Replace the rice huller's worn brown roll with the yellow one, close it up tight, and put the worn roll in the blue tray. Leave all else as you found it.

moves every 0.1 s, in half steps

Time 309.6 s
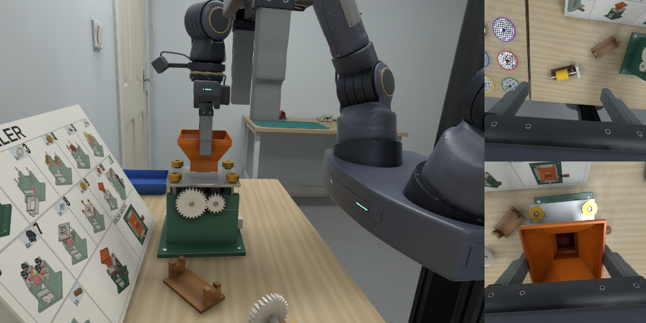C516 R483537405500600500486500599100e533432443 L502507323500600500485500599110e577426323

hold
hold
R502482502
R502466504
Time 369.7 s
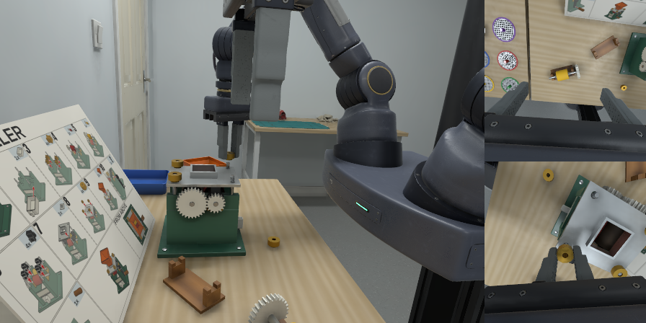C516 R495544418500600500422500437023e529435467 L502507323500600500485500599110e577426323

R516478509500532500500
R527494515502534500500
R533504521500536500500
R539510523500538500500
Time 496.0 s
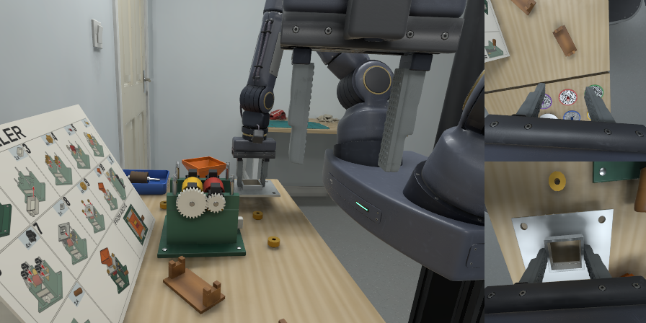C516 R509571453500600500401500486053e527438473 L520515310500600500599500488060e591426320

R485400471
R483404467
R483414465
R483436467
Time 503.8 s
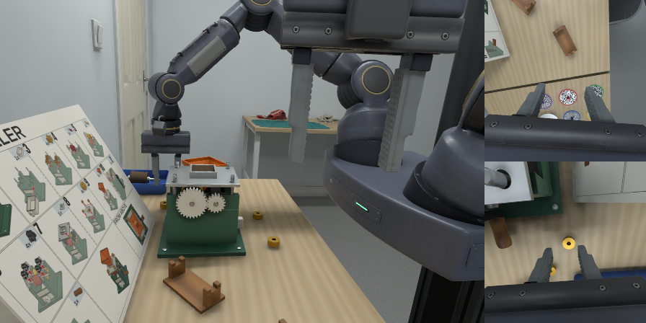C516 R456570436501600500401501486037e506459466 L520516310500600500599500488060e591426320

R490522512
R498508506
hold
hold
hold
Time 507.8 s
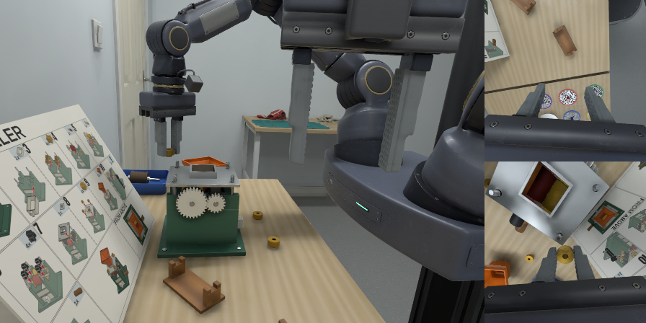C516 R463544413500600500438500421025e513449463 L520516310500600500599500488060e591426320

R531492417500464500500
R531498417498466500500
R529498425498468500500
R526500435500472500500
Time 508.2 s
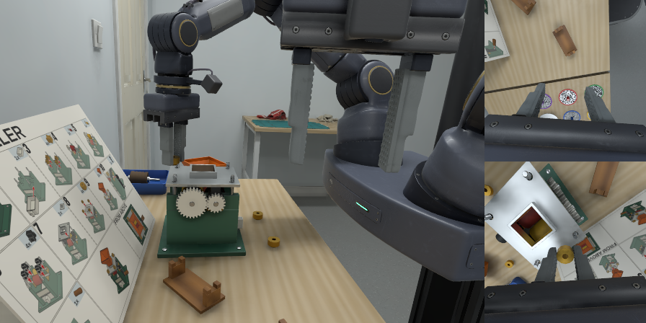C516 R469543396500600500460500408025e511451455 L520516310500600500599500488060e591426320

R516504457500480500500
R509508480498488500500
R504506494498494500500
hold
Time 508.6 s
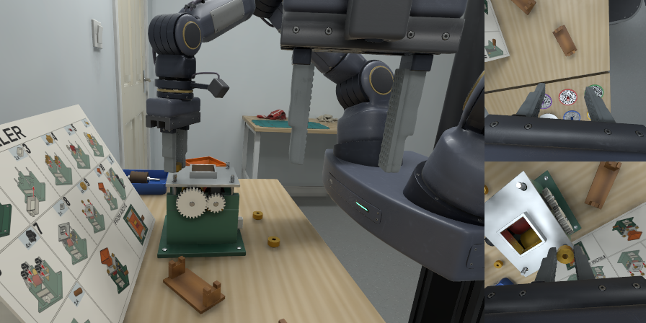C516 R471545391500600500468500405025e510452451 L520516310500600500599500488060e591426320

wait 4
R500498504
hold
R502498504
hold
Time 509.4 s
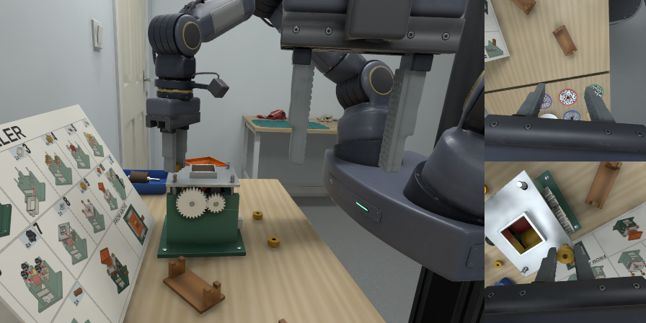C516 R471545392500600500468500405025e510452451 L520516310500600500599500488060e591426320

hold
hold
R502502500
R502508500500500502500
R502510502
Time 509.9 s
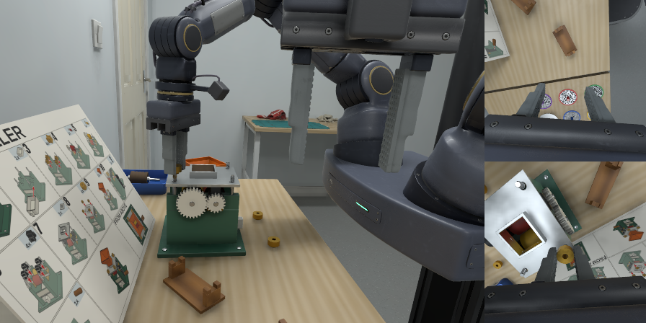C516 R471546392500600500467500405025e509453451 L520516310500600500599500488060e591426320

R502508502
R500508502
R500508502
R502508502
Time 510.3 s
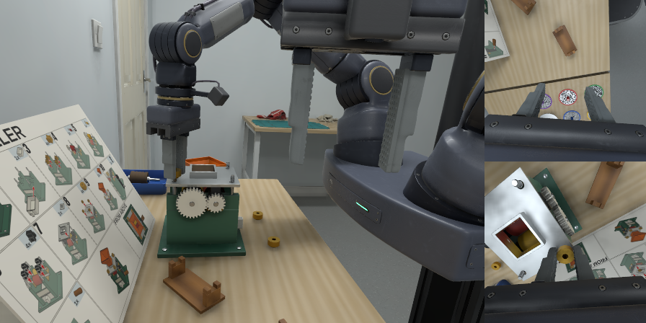C516 R470548392500600500468500405025e509453451 L520516310500600500599500488060e591426320

R502508502
hold
hold
R502500502500544500500
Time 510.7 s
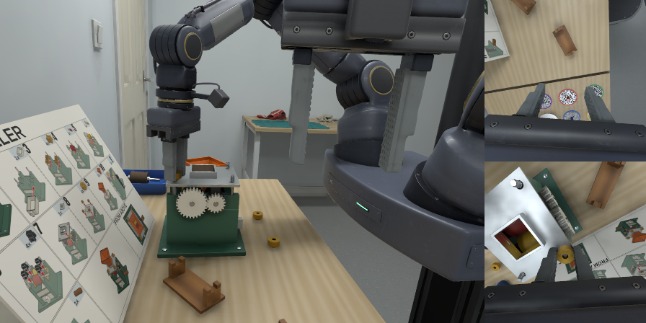C516 R471549392500600500465500406025e509454450 L520516310500600500599500488060e591426320

R500500502500588500500
R500500502500608500500
R500500502500606500500
R502500502500608500500
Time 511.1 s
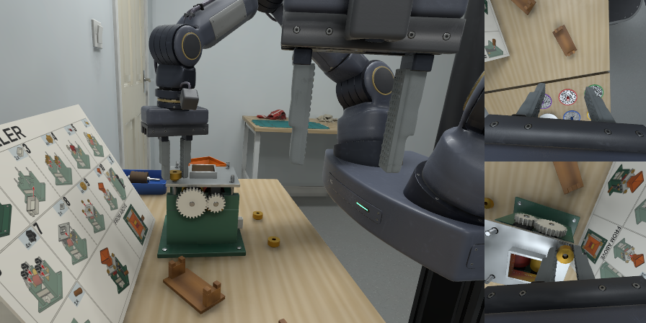C516 R470549392500600500409500458025e511451446 L520516310500600500599500488060e591426320

R502500502500610500500
R502500502500608500500
R502500504500606500500
R502500504500608500500
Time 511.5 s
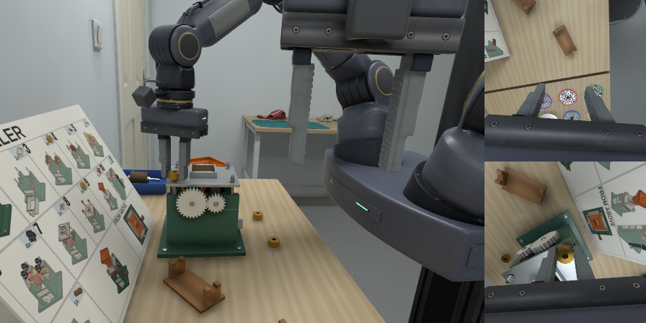C516 R470549392500600500407500536025e515447440 L520516310500600500599500488060e591426320

R502500504500610500500
R502500502500610500500
R504500502500606500500
R504500502500606500500
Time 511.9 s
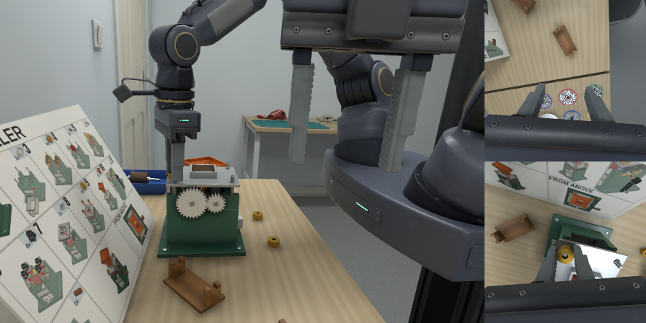C516 R470549392500600500453500588025e519445434 L520516310500600500599500488060e591426320

R504500502500606500500
R504500502500608500500
R504500502500610500500
R504500502500608502500
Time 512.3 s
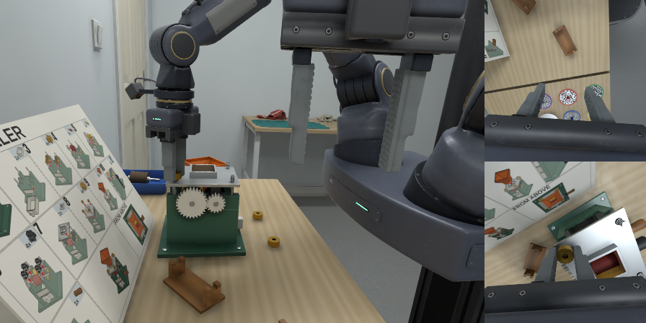C516 R470549392501600500539500592025e523444427 L520516310500600500599500488060e591426320

R504500502500608502500
R504500502500608500500
R504500502498606500500
R504500500500606500500
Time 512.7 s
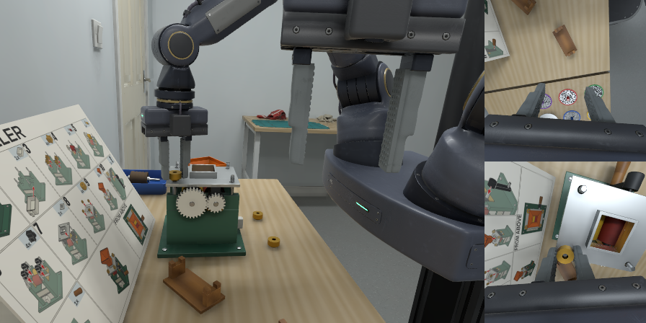C516 R470549392500600500593500536025e527444420 L520516310500600500599500488060e591426320

R504500500500610500500
R502500500500608500500e515506471
R502500500500600500511
R502500500500556502500
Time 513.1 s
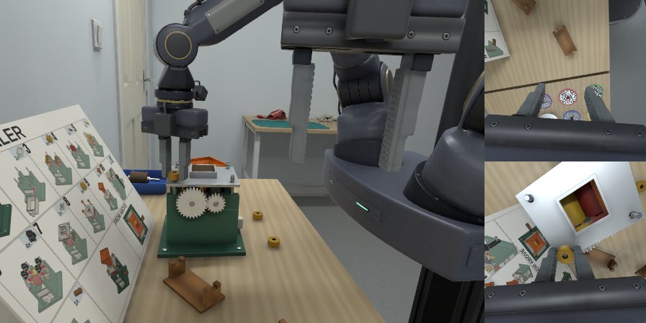C516 R470549392500600500595500470025e531445414 L520516310500600500599500488060e591426320

R502500500500504500500
R502500502500446500500
R500498504500408500500
R500498504500392500500
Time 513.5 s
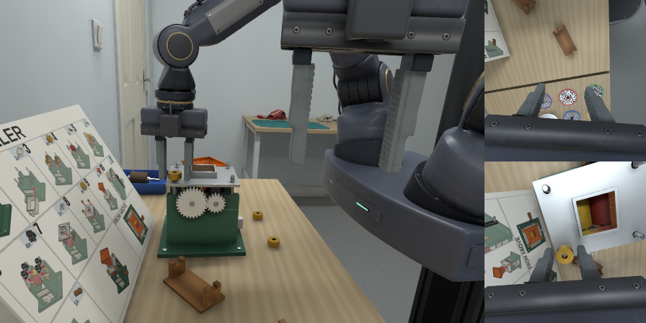C516 R471549392500600500600500498036e529444416 L520516310500600500599500488060e591426320

R502498502500388500500
R502498502500388500500
R502498502500388500500
R500498502500386500500
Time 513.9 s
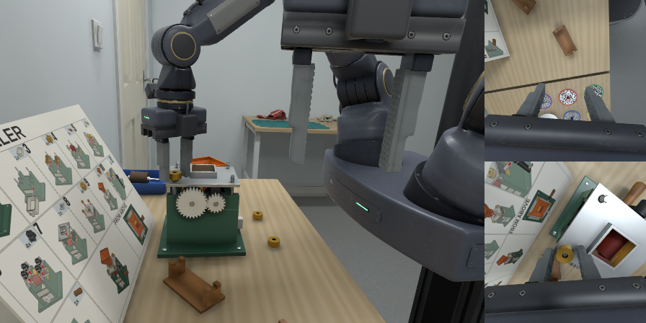C516 R470549392500600500561500579036e525444424 L520516310500600500599500488060e591426320

R502500502500388498500
R502500502500388498500
R500498502500390500500
R500498502500388500500
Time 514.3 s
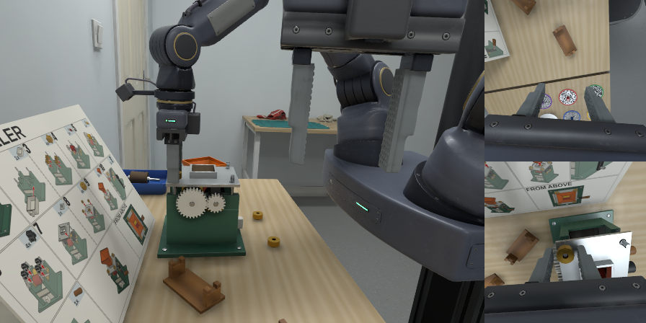C516 R470549392500600501481499598036e520445431 L520516310500600500599500488060e591426320

R502498502500388500500
R502498502500390500500
R502500502500388500500
R502500502500388500500
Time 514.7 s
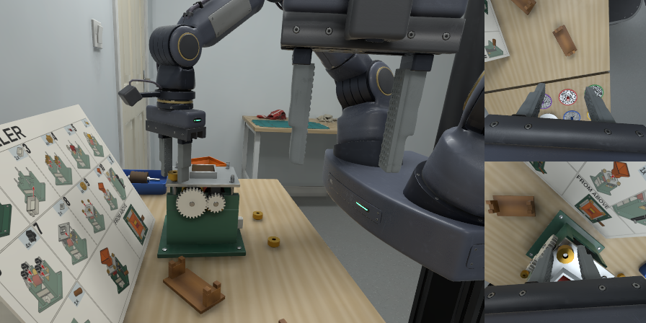C516 R470549392500600501415500552036e516447438 L520516310500600500599500488060e591426320

R502500502500388500500
R502498502500388500500
R502498502500388500500
R502500502500388500500
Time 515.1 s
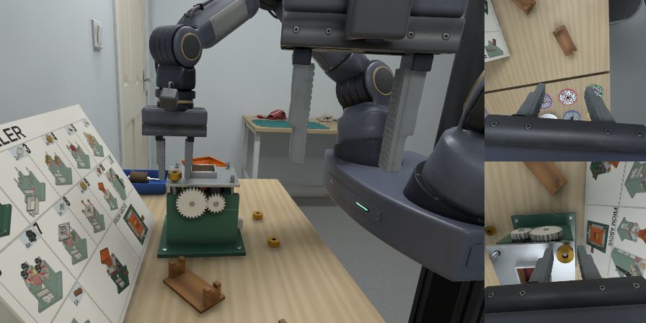C516 R470549392500600500404500471036e513449444 L520516310500600500599500488060e591426320

R502500502500388500500
R502498502500390500500
R502498500500388500500
R502498502500386500500
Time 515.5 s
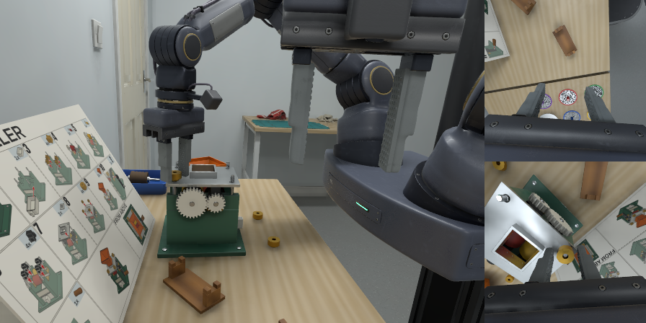C516 R471549392500600500447500415036e509453449 L520516310500600500599500488060e591426320

R500500502500386500500
R502500502500386500500
R502498500500398500476
R502498502500442500500
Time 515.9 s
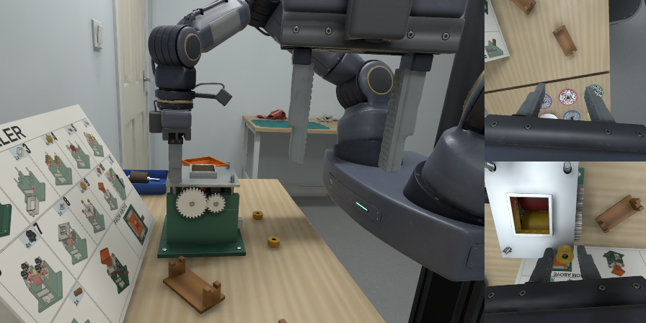C516 R470549392500600500531500405036e506457454 L520516310500600500599500488060e591426320

R500500502500494502500
R502500502500552500500
R502498502500594500500
R502498502500610500500
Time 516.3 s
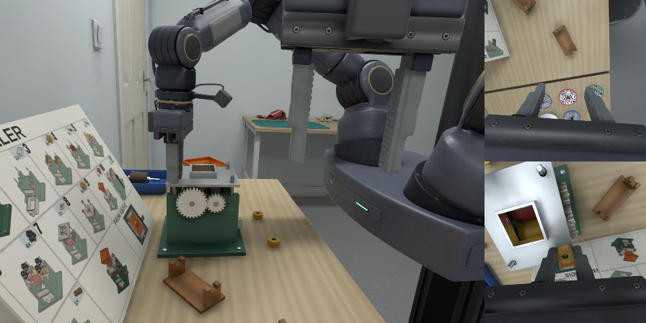C516 R470549392500600500488500401025e507456452 L520516310500600500599500488060e591426320

R502498502500614500500
R502498502500614500500
R502498502500614500500
R502498502500612500500
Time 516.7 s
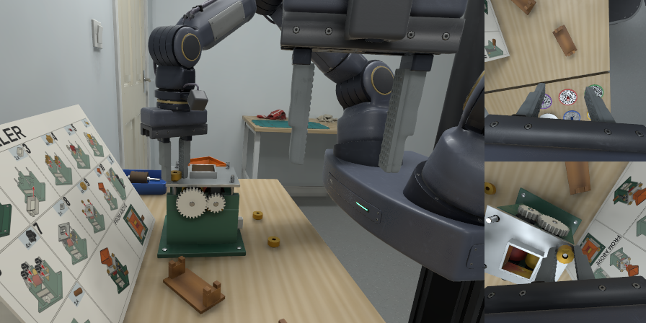C516 R470549392500600500424500435025e510452447 L520516310500600500599500488060e591426320

R502498502500612500500
R502498502500612500500
R502498502500614502500
R502498502500614500500
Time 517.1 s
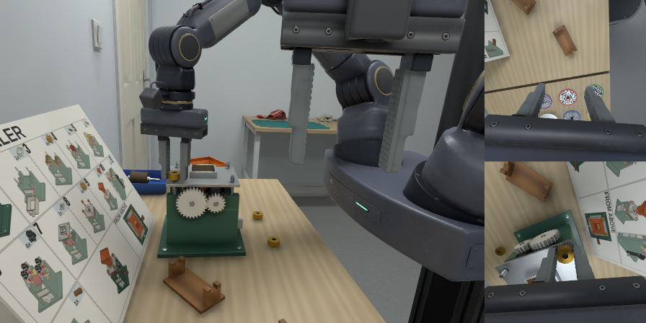C516 R470549392500600500401500513025e514448441 L520516310500600500599500488060e591426320

R502498502500610500500
R502498502500612500500
R502498502500614500500
R502498502500612500500
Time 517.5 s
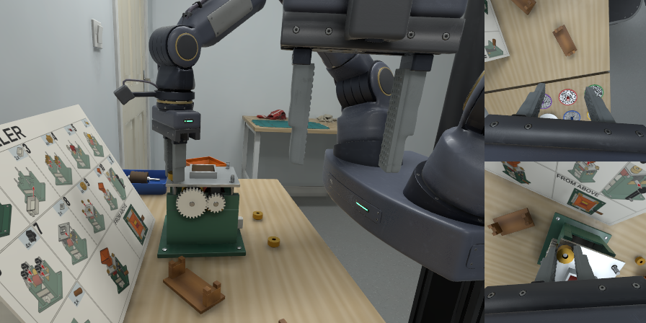C516 R470549392500600500452500588025e518446435 L520516310500600500599500488060e591426320

R502498502500614500500e515494473
R502498502500612500500
R502498502500614500500
R502498502500614500500
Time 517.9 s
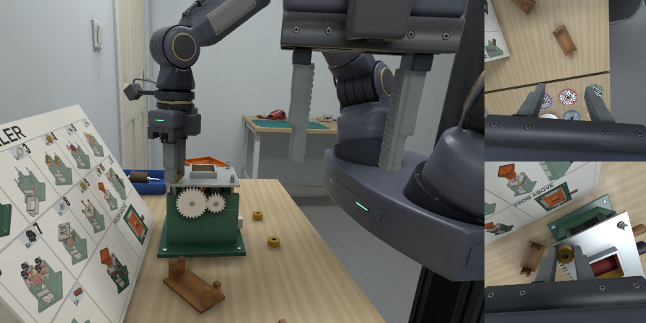C516 R470549392500600500533500594025e522444429 L520516310500600500599500488060e591426320

R502498502500610500500
R502498502500612500500
R502498502500610500500
R502498502500610500500
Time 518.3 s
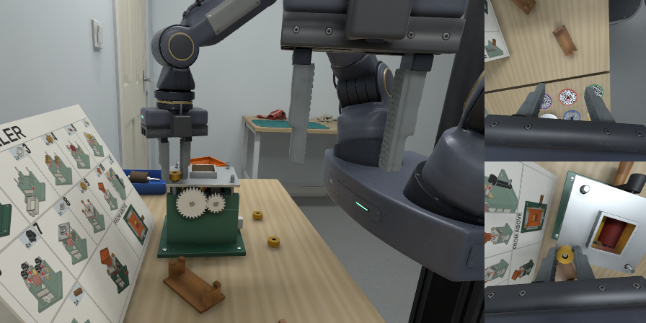C516 R470549392500600500592500539025e526444421 L520516310500600500599500488060e591426320

R502498502500612500500
R502498502500612500500
R502498502500606500500
R502498502500568500500
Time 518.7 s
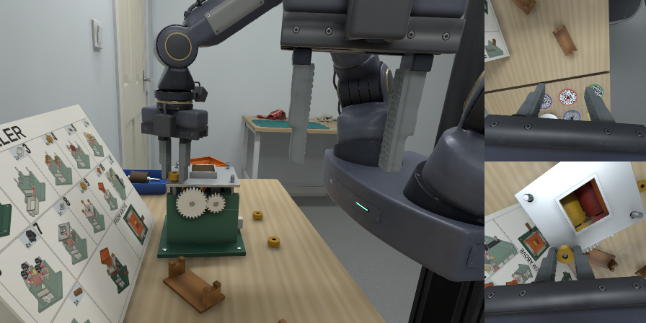C516 R470549392500600500593500464025e530445414 L520516310500600500599500488060e591426320

R502498502500526500500
hold
hold
R502498502500492500511
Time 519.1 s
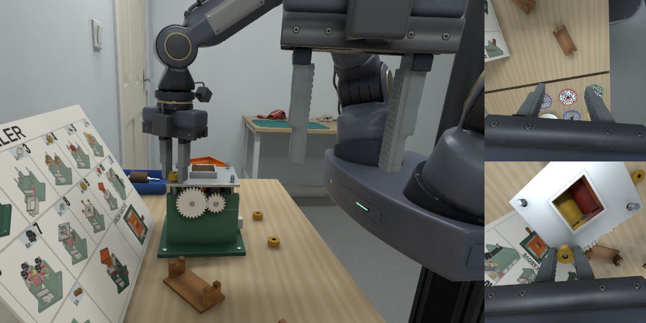C516 R470549392500600500591500460025e531445413 L520516310500600500599500488060e591426320

R502498502500478500500
R502498502500442500500
R502498502500408500500
R502498502500392500500
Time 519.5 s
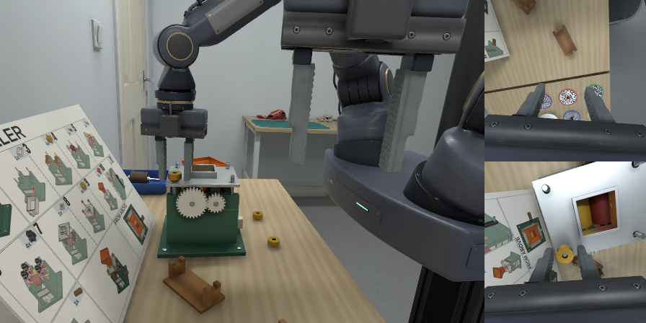C516 R470549392500600500600500498036e529444416 L520516310500600500599500488060e591426320

R502500502500388500500
R502498502500388500500
R502498502500386500500
R500498502500388500500
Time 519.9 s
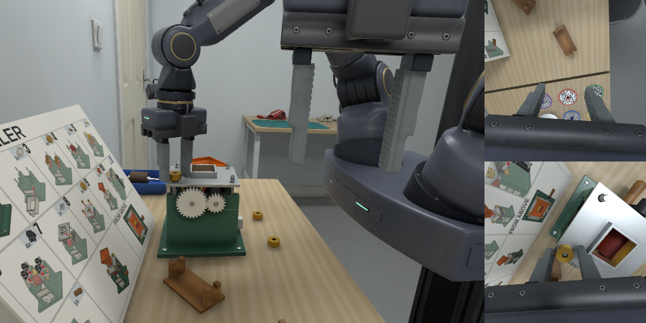C516 R471549392500600500561500579036e525444424 L520516310500600500599500488060e591426320

R500500504500386500500
R502500504500386500500
R502498502500386500500
R502498502500386500500
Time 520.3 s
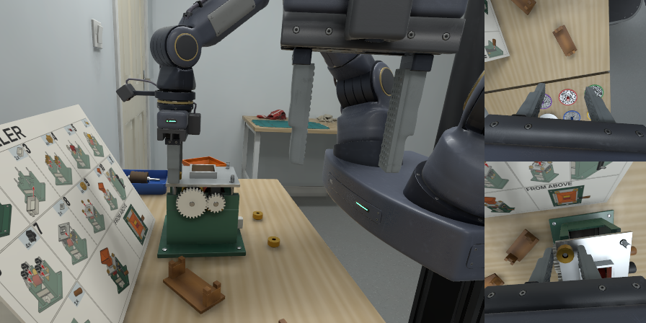C516 R470549392500600500481500598036e520445431 L520516310500600500599500488060e591426320

R502498502500390500500
R502500502500390500500
R502500502500388500500
R502498502500388500500
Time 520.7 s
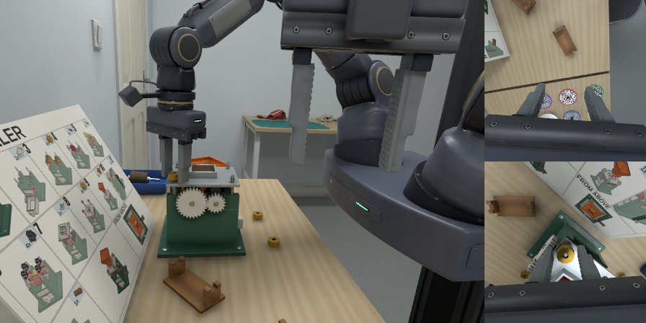C516 R471549392500600500414500552036e516447438 L520516310500600500599500488060e591426320

R502498502500388500500
R500498502500388500500
R500500502500388500500
R502500500500388500500
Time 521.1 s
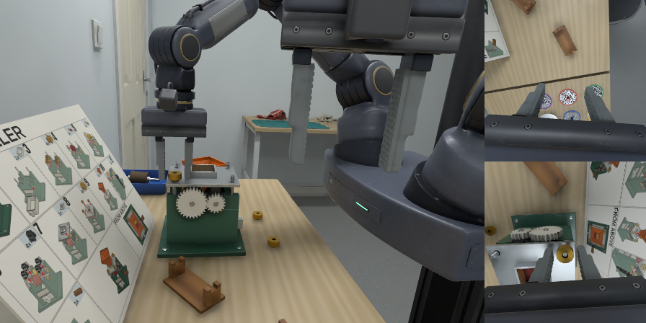C516 R470549392500600500404500471036e512450444 L520516310500600500599500488060e591426320

R502500500500388500500
R502498502500390500500
R502498502500386502500
R502498502500388502500
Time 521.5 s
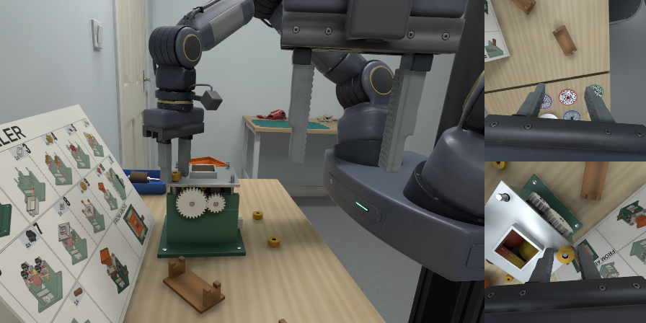C516 R471549392500600500457500410036e509453449 L520516310500600500599500488060e591426320

R502500502500388500500
R502500502500390500500
R502498502500398500476
R502498502500440500500
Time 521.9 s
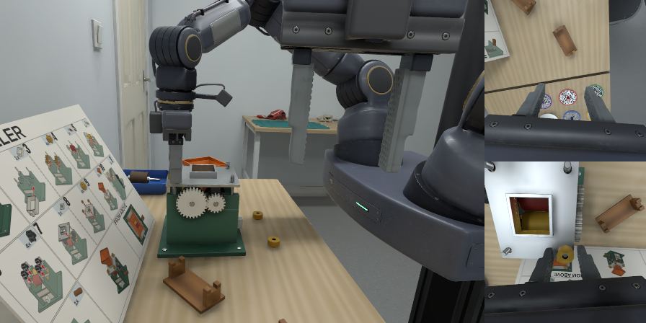C516 R471549392500600500525500403036e506457454 L520516310500600500599500488060e591426320

R500498500500494500500
R502500500500552500500
R502500502500592500500
R502500502500608500500
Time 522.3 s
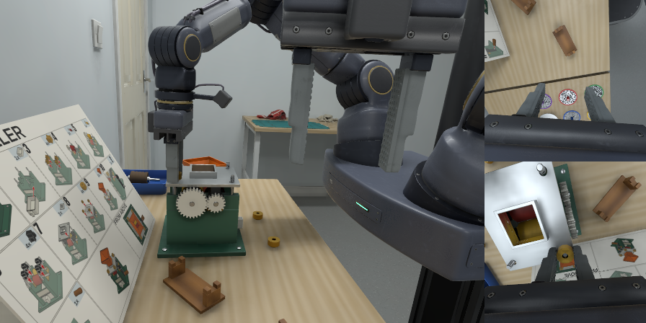C516 R470549392500600500487500401024e507456452 L520516310500600500599500488060e591426320

R502500502500614500500e511486482
R502500502500612500500
R502500502500614500500
R502500502500612500500
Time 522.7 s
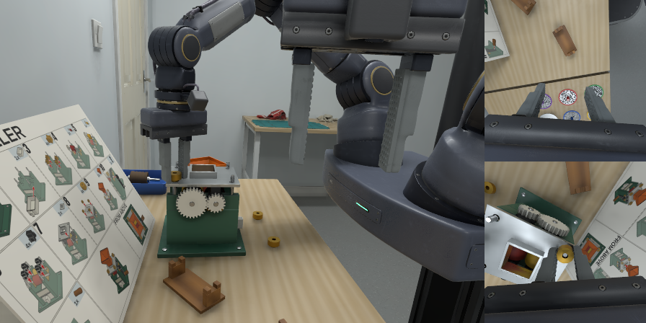C516 R470549392500600500424500435024e510452448 L520516310500600500599500488060e591426320

R502500502500614500500
R502500502500612502500
R502500502500614502500
R502500502500612500500
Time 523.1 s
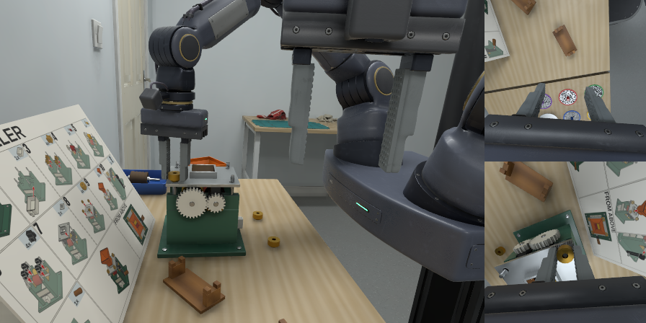C516 R470549392500600500403500524024e514449442 L520516310500600500599500488060e591426320

R502500502500610500500
R502500502500610500500
R502500502500612500500
R502500502500614502500
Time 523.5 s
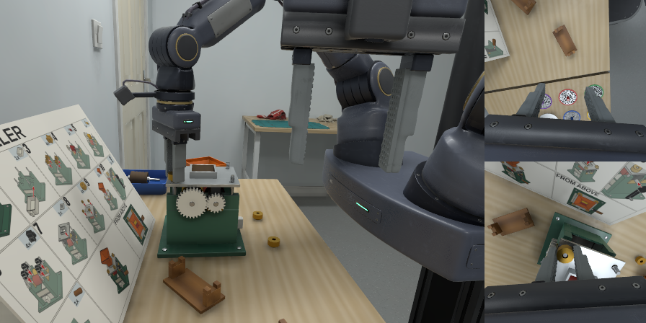C516 R470549392500600500452500588024e517446436 L520516310500600500599500488060e591426320

R502500502500612500500
R502500502500612500500
R502500502500612500500
R502500502500614502500
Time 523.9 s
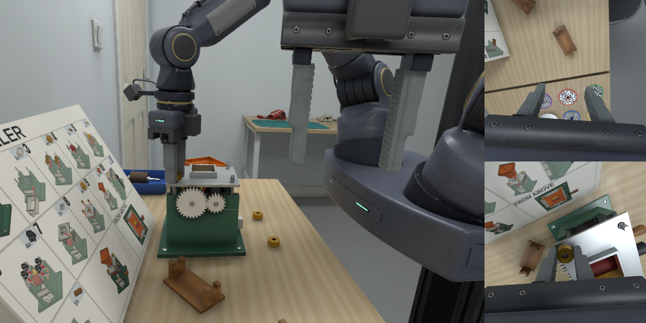C516 R470549392501600500533500595024e522444429 L520516310500600500599500488060e591426320

R502500502500612502500
R502500502500612500500
R502500502500614500500
R502500502500614500500
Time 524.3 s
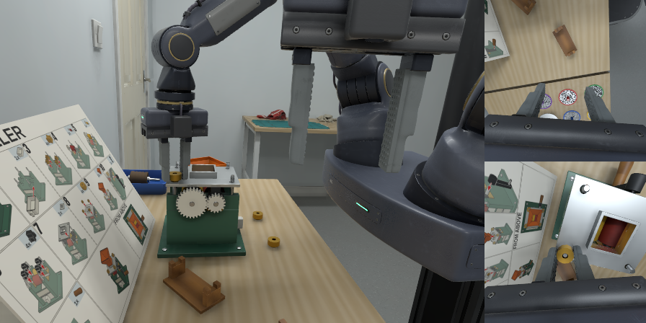C516 R470549392500600500592500539024e526444421 L520516310500600500599500488060e591426320

R502500502500612500500
R502500502500614500500
R502500502500604500512
R502500502500560502500
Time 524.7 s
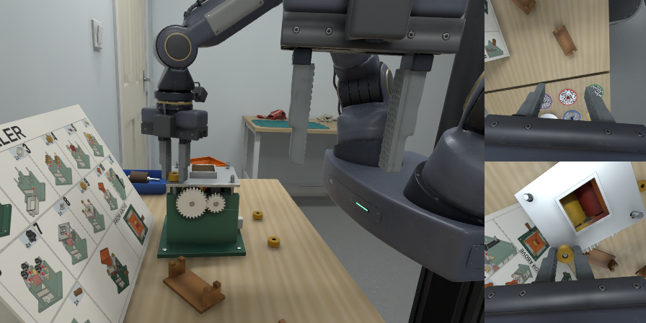C516 R470549392500600500593500464024e530445414 L520516310500600500599500488060e591426320

R502500502500508502500
R502500502500450500500
R502498502500408500500
R500498504500390500500
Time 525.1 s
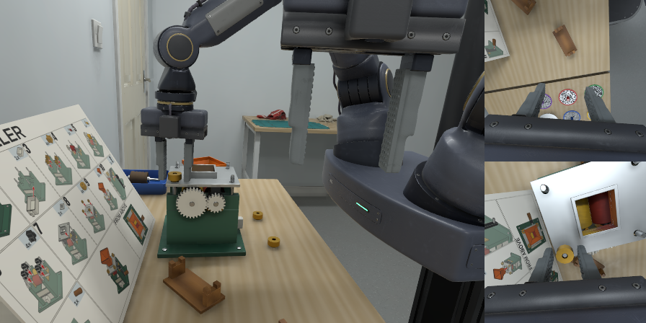C516 R470550392500600500600500506036e529445416 L520516310500600500599500488060e591426320

R502498502500388500500
R502498502500386500500
R502498502500388500500
R500498502500386500500
